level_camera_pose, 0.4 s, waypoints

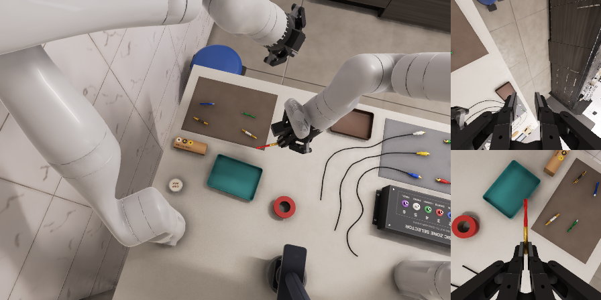R 155 791 281, -34 94 -7, -30 -4 95, 5. L 159 627 460, 52 79 31, 44 -56 70, 30. Camera 903, 0 95 30, 100 0 0
R539698320466594493470496595005 L540657365552579531544444570030

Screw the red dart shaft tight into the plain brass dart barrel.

R522699309484599497468498595000 L535655368552579533509457590030
